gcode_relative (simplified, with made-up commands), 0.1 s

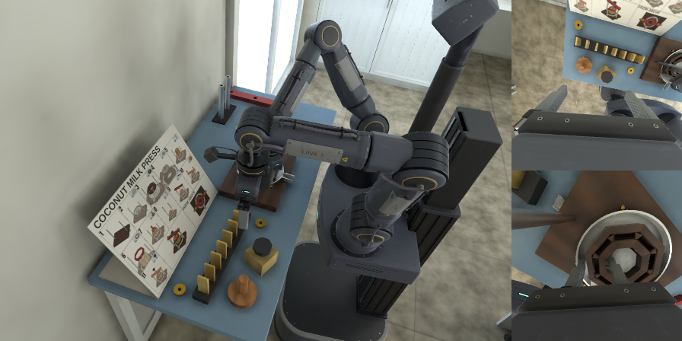R 375 -41 55, 0 0 -100, 60 -80 0, 43. L 379 321 330, 0 0 -100, 0 -100 0, 110. Base. Camera 303 865 1005, 9 -69 -72, -98 -19 7

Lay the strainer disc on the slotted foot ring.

T1 G91 G1 X0.6 Y-1.3 Z9.7
